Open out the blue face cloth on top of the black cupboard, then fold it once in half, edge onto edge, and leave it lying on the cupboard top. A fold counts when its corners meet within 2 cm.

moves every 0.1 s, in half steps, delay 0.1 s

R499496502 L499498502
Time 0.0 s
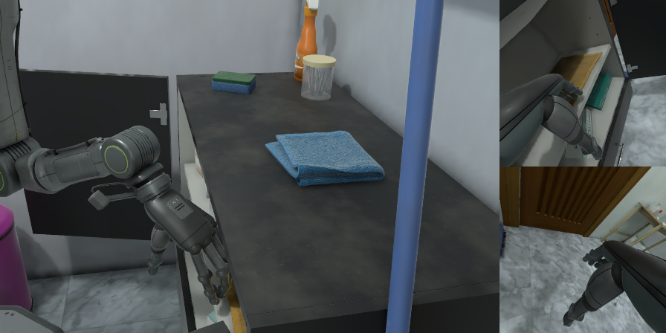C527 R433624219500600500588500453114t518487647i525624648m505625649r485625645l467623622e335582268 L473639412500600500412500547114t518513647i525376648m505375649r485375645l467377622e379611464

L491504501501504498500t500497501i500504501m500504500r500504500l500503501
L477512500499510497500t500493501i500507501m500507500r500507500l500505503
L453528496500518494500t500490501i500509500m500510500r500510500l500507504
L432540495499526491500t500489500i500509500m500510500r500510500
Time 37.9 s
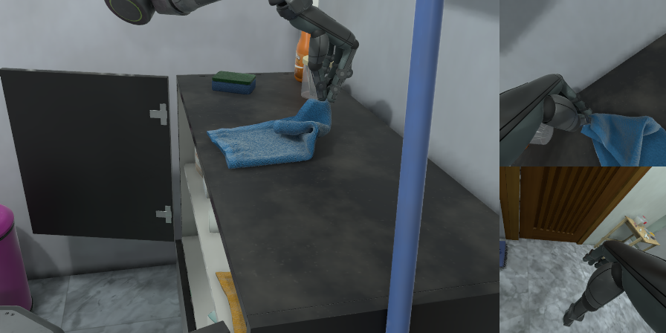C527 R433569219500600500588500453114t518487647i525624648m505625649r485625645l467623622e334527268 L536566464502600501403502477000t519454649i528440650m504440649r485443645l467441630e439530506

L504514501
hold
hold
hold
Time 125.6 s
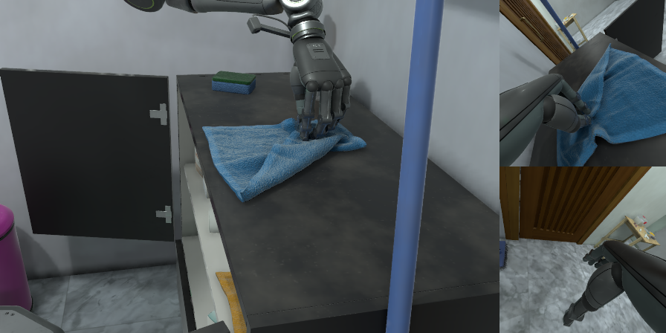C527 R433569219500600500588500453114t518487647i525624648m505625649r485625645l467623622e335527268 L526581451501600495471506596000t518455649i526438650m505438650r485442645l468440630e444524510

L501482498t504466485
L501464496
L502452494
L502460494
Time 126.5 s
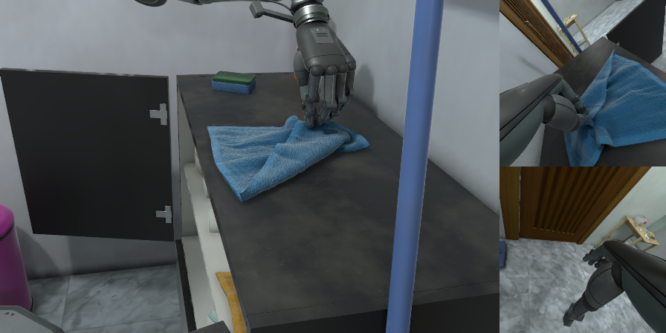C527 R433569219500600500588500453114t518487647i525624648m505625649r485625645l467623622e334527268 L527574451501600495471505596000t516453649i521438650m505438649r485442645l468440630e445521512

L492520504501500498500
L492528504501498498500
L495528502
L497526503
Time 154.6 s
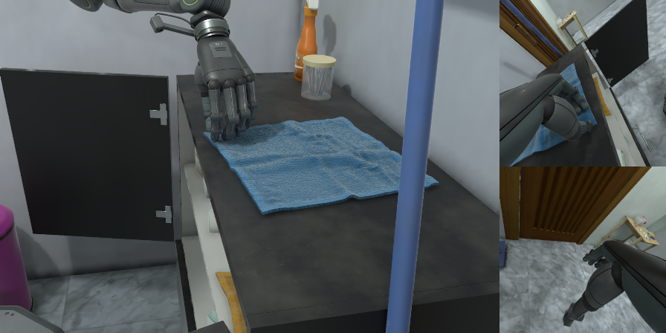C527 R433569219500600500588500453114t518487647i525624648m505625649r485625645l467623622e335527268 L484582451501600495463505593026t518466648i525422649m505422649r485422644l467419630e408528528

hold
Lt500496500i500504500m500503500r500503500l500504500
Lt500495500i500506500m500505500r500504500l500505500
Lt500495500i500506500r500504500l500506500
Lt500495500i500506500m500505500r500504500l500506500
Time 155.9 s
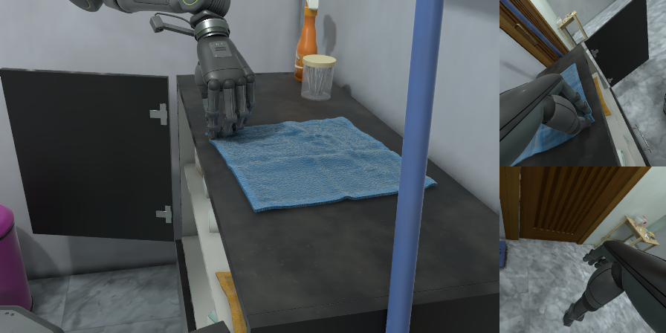C527 R433569219500600500588500453114t518487647i525624648m505625649r485625645l467623622e335527268 L484582451501600495463505593004t517459649i526437650m505437649r485436645l467438630e408528528

Li499501500m500506500r500505500
Lt502487497i499506498m500502499r500504500
Lt503476492i499512495m501504497
Lt505467487i498518492m501506495
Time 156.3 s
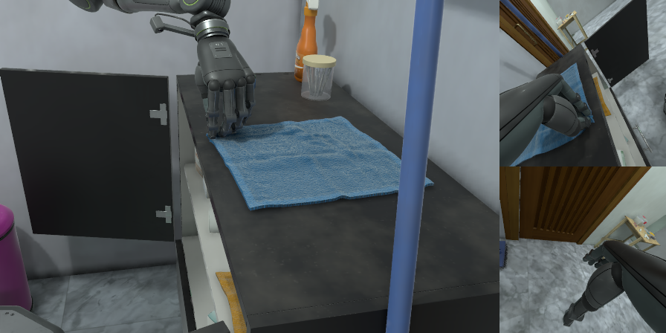C527 R433569219500600500588500453114t518487647i525624648m505625649r485625645l467623622e335527268 L484582451501600495463505593000t517458648i525440649m505442649r485441645l467440630e408528528

L499498504
L499490502
L497478501t504481491i495510495m500507497
L497466501
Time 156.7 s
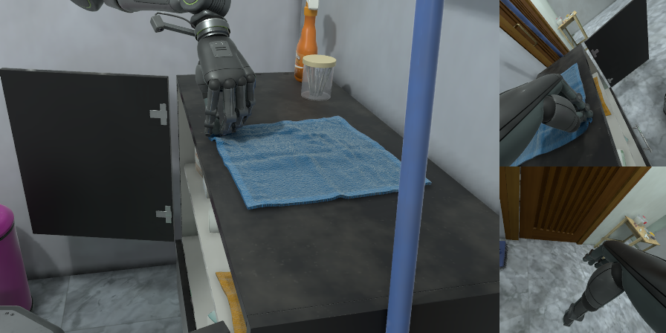C527 R433569219500600500588500453114t518487647i525624648m505625649r485625645l467623622e335527268 L484581451501600495463505593000t517443644i529447647m505441648r485442645l467440630e408528528

L497464501t504483492
Lm501508496
Lt504483492i494510495
hold
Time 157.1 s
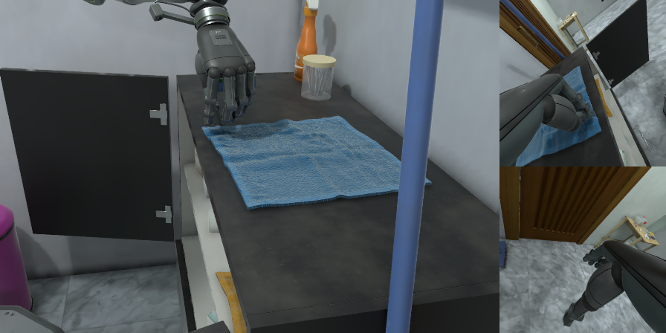C527 R433569219500600500588500453114t518487647i525624648m505625649r485625645l467623622e335527268 L484576451501600495463505593000t517442644i529447647m504441648r485442645l467440630e410525531

Li494506496m501506497r500496500l500496500
hold
Li495508495
Lt505487494i498507496m501506497r500497500l500497500
Lt503503499i501493501m500495500r500492501l500493500
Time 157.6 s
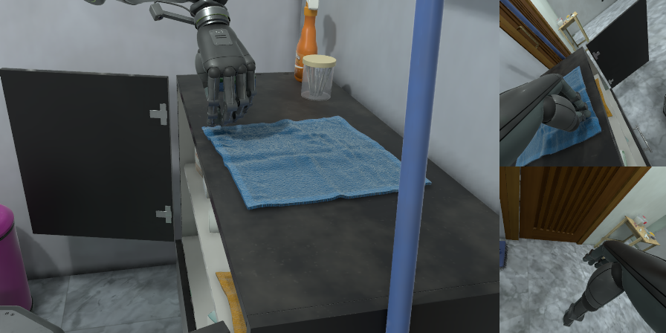C527 R433569219500600500588500453114t518487647i525624648m505625649r485625645l467623622e335527268 L484576451501600495463505593000t515441643i525444647m504439649r485439645l467437630e410525531

Lt502522503i502482503m499486501r500485500l500487500
Lt501527504i503477504m499482502r501489500l500486500
Lt501527505i502479504m499485502r500491500l501492500
Lt500512501i500491500m500493500r500495500l500494500
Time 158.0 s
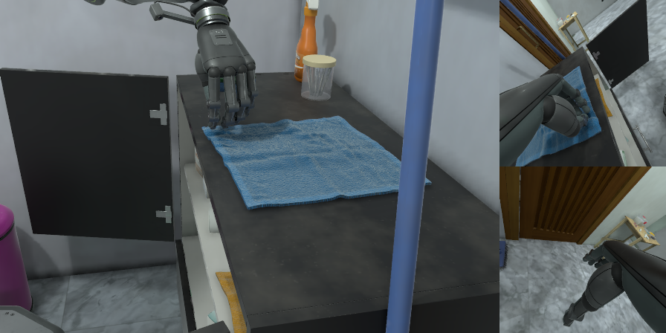C527 R433569219500600500588500453114t518487647i525624648m505625649r485625645l467623622e335527268 L484576451501600495463505593012t516457645i527428650m504426650r485426645l467424630e410525531

Li499498499m501498499r500496500
Lt501501501i498500499m501500499
Lt501500501
hold
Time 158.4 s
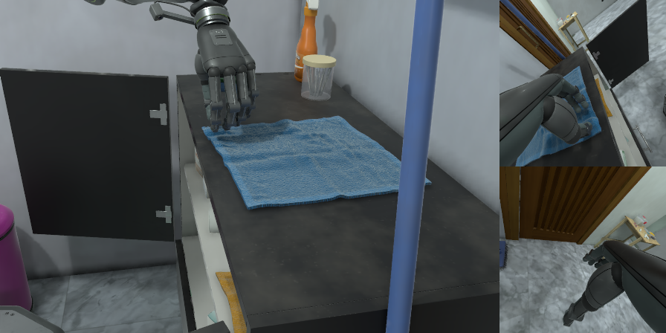C527 R433569219500600500588500453114t518487647i525624648m505625649r485625645l467623622e335527268 L484576451501600495463505593031t516469647i527420650m504420650r485420645l467418630e410525531

hold
Lt501499501i499501500m501501500
L499502504499502497500
L499506510499504497500
L498514512499506497500
L498520512
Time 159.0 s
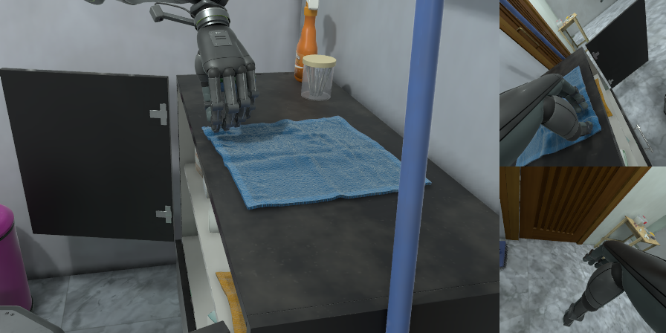C527 R433569219500600500588500453114t518487647i525624648m505625649r485625645l467623622e335527268 L484577452502600495464506593029t517468648i525421650m505421649r485420645l467418630e410525531

L497524508
L499524504
L497518501
hold
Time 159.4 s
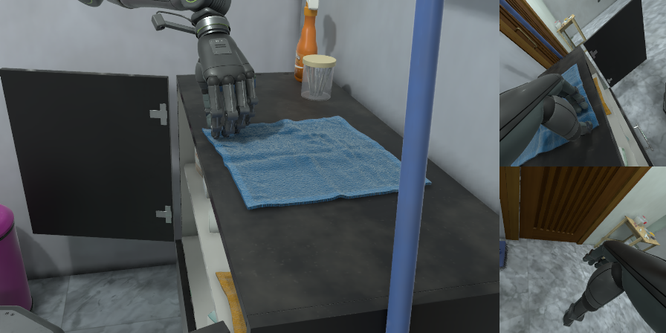C527 R433569219500600500588500453114t518487647i525624648m505625649r485625645l467623622e335527268 L484581453502600494466506594029t517468648i525421650m505421649r485420645l467418630e408526530

hold
Lt501500500
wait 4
L498504499502500501500t502500500
L500504500504500501500
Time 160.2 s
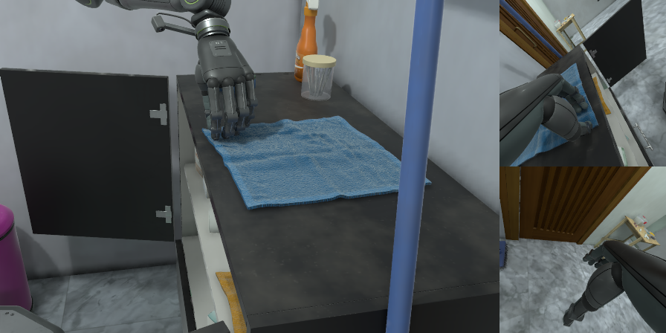C527 R433569219500600500588500453114t518487647i525624648m505625649r485625645l467623622e335527268 L484582453502600495466506594029t517468648i525421650m505421649r485420645l467418630e408526530

L500504500504500501500
Li500500499
hold
hold
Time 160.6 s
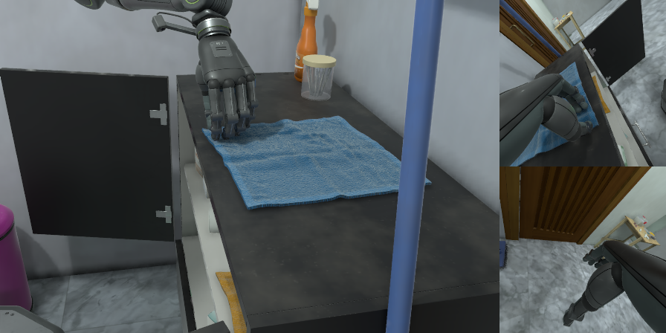C527 R433569219500600500588500453114t518487647i525624648m505625649r485625645l467623622e335527268 L484582453502600497466504594029t518468648i525421649m505421649r485420645l467418630e409527529

Lm499500500
Li501499500
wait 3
Lt500497500i500502501m500504500r500504500l500504500
Lt500495500i499503501m500505500r500505500l500506500
Li499504500m500506500r500505500
Lt500496500i500507500m500506500r500505500l501506500
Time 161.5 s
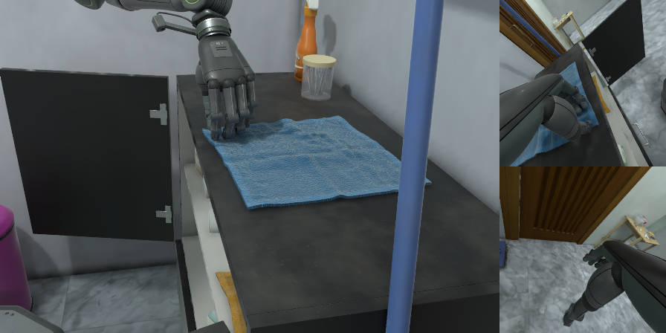C527 R433569219500600500588500453114t518487647i525624648m505625649r485625645l467623622e335527268 L484582453502600497466504594025t518466648i525422650m504424649r485423645l467422630e409527529

Lt500496500m501506500r500505500l501506500
Lt500496500i500506500m501506500r500505500l500506500
Lt500496500i500507500m500506500r500506500l500506500
Lt500496500i500506500m500506500r500506500l500506500
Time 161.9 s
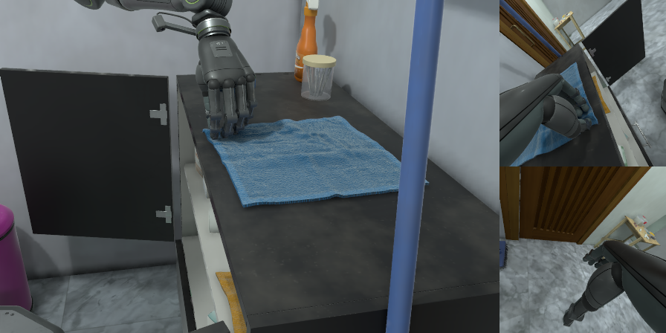C527 R433569219500600500588500453114t518487647i525624648m505625649r485625645l467623622e335527268 L484582453502600497466504594015t518461648i525428650m505430650r485429645l467428630e409527529

Lt500495500i500507499m500506499r500506500l500506500
Lt500495500i500507499m500506499r500506500l500506500
Lt500495500i500506500m500506500r500506500l500505500
Lt500498499i500506499r500506500
